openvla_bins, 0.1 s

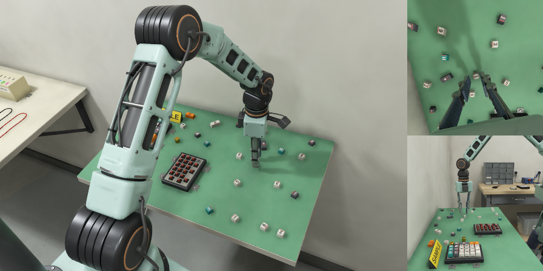R 165 63 1080, 10 72 69, -23 69 -69, 29. Base. Camera 847, -10 -72 -69

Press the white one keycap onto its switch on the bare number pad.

128 128 128 128 128 128 53 128 128 128
